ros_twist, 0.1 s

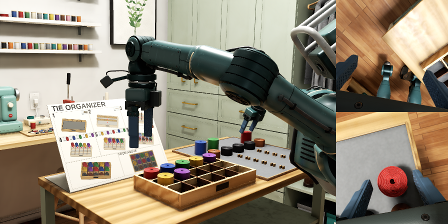R 282 -807 76, 34 -26 -90, -59 -81 0, 68. L 533 183 242, 0 0 -100, 0 -100 0, 110. Base. Camera 289 1025 443, 21 -97 -16, -98 -21 2

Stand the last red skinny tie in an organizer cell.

right_twist: {linear: {x: -0.001, y: 0.000, z: -0.042}, angular: {x: 0.00, y: 0.00, z: 0.00}}
right_gripper: {position: 0.068}
left_twist: {linear: {x: 0.000, y: 0.000, z: 0.000}, angular: {x: 0.00, y: 0.00, z: 0.00}}
left_gripper: {position: 0.110}
cmd_vel: {linear: {x: 0.000, y: 0.000}, angular: {z: 0.00}}
